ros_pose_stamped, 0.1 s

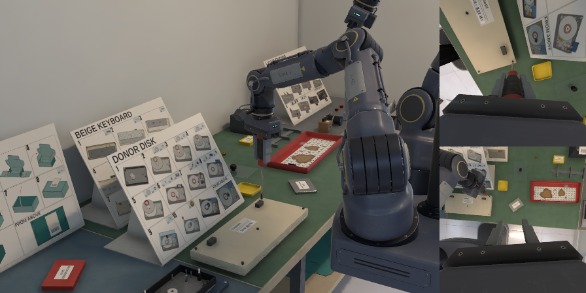R 326 -326 463, 39 5 -92, 15 -99 1, 38. L 483 -132 167, 0 0 -100, 92 -39 0, 29. Base. Camera -234 1229 754, 50 -80 -34, -85 -53 -2
right_pose: {position: {x: 0.3258, y: -0.3265, z: 0.4629}, orientation: {x: -0.977, y: -0.074, z: -0.200, w: 0.011}}
right_gripper: {position: 0.0384}
left_pose: {position: {x: 0.4830, y: -0.1321, z: 0.1668}, orientation: {x: 0.834, y: 0.552, z: 0.001, w: 0.002}}
left_gripper: {position: 0.0288}
base: {forward: 0.0000, left: 0.0000, turn_left: 0.000}

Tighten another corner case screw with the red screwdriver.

right_pose: {position: {x: 0.3261, y: -0.3269, z: 0.4627}, orientation: {x: -0.977, y: -0.074, z: -0.200, w: 0.012}}
left_pose: {position: {x: 0.4825, y: -0.1316, z: 0.1650}, orientation: {x: 0.951, y: 0.310, z: 0.000, w: 0.002}}
left_gripper: {position: 0.0000}
base: {forward: 0.0000, left: -0.0002, turn_left: 0.000}
